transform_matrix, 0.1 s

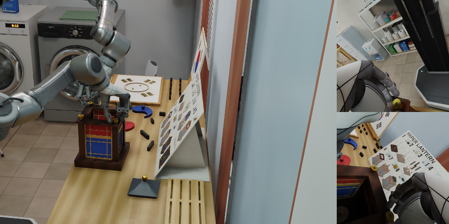R 579 -56 197, 1 -2 -100, 74 67 -1, 26, tips 15 29 134, 26 71 135, 7 71 135, -11 45 67. L 463 66 198, 0 1 -100, 74 67 0, 25, tips 15 -30 134, 26 -71 135, 6 -71 134, -11 -44 68. Base. Camera 848 -1397 842, -6 91 -41, 100 9 4
right matrix: -0.673 0.740 0.006 0.579 0.739 0.673 -0.015 -0.056 -0.015 -0.006 -1.000 0.197; gripper: 0.026; thumb: 0.015 0.029 0.134; index: 0.026 0.071 0.135; middle: 0.007 0.071 0.135; ring: -0.011 0.045 0.067
left matrix: -0.673 0.740 -0.004 0.463 0.740 0.673 0.011 0.066 0.011 0.005 -1.000 0.198; gripper: 0.025; thumb: 0.015 -0.030 0.134; index: 0.026 -0.071 0.135; middle: 0.006 -0.071 0.134; ring: -0.011 -0.044 0.068
base: 0.000 0.000 0.000

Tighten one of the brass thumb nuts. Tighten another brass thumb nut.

right matrix: -0.851 0.525 -0.001 0.580 0.525 0.851 -0.006 -0.057 -0.002 -0.005 -1.000 0.196; gripper: 0.024; thumb: 0.015 0.030 0.135; ring: -0.011 0.044 0.071
left matrix: -0.851 0.526 0.002 0.462 0.526 0.851 0.002 0.066 -0.001 0.003 -1.000 0.195; gripper: 0.024; index: 0.026 -0.070 0.135; middle: 0.006 -0.070 0.135; ring: -0.011 -0.044 0.070
base: 0.000 0.000 -0.001
